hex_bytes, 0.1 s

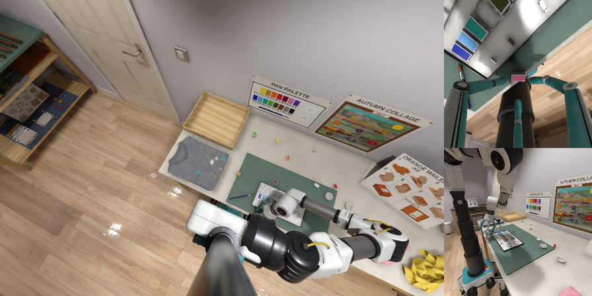R 197 1195 35, -32 94 -12, -14 -17 -98, 52, tips 0 -32 199, 28 16 200, -28 16 199. Base. Camera 2039, 0 93 36, 100 1 0

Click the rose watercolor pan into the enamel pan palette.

80C7F981C800800800B40800800800800800800800800800800800800
